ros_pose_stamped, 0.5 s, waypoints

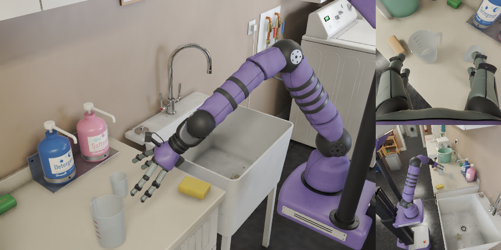R 446 543 1085, 53 48 -70, 67 -74 0, 126, tips 18 -74 147, 18 74 147, -18 74 147, -18 -74 147. Camera -198 1158 1793, 52 -68 -51, -80 -60 0
pose: {position: {x: 0.4457, y: 0.5430, z: 1.0849}, orientation: {x: -0.860, y: -0.335, z: -0.359, w: 0.138}}
gripper: {position: 0.1261}
thumb: {thumb_x: 0.0184, thumb_y: -0.0739, thumb_z: 0.1466}
index: {index_x: 0.0184, index_y: 0.0744, index_z: 0.1468}
middle: {middle_x: -0.0184, middle_y: 0.0737, middle_z: 0.1467}
ring: {ring_x: -0.0184, ring_y: -0.0737, ring_z: 0.1467}

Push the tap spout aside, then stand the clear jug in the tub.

pose: {position: {x: 0.4281, y: 0.5864, z: 1.0775}, orientation: {x: -0.854, y: -0.347, z: -0.358, w: 0.147}}
thumb: {thumb_x: 0.0184, thumb_y: -0.0738, thumb_z: 0.1467}
index: {index_x: 0.0184, index_y: 0.0749, index_z: 0.1470}
middle: {middle_x: -0.0184, middle_y: 0.0736, middle_z: 0.1467}
ring: {ring_x: -0.0184, ring_y: -0.0736, ring_z: 0.1467}
